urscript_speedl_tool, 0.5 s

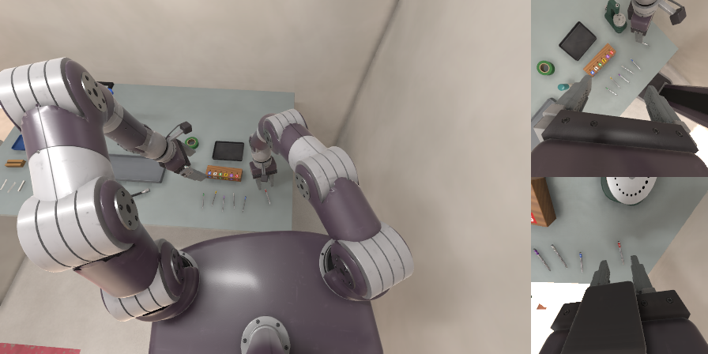R 0 895 434, 8 96 -25, 96 0 28, 40. L -224 675 398, 39 90 20, 46 0 -89, 94. Camera 1764, 0 89 46, 100 0 0

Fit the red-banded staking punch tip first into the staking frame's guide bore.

speedl(in_tool([0.004, 0.002, 0.033, -0.01, 0.00, -0.02]), a=5) # right
rq_move(195) # right
speedl(in_tool([0.000, 0.000, 0.000, 0.00, 0.00, 0.00]), a=5) # left
rq_move(0) # left
